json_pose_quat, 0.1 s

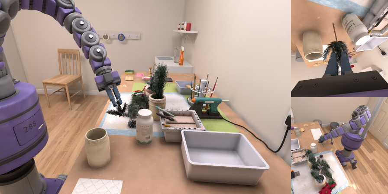R 513 50 192, 47 -48 -74, 84 50 20, 13. Base. Camera 657 -511 473, -5 91 -41, 100 6 2
{"arm": {"position": [0.513, 0.050, 0.192], "rotation": [0.348, 0.491, 0.794, -0.087], "gripper": 0.013}, "base": [0.000, 0.000, 0.000]}

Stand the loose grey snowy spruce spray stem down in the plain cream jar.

{"arm": {"position": [0.509, 0.039, 0.203], "rotation": [0.382, 0.496, 0.764, -0.156], "gripper": 0.011}}
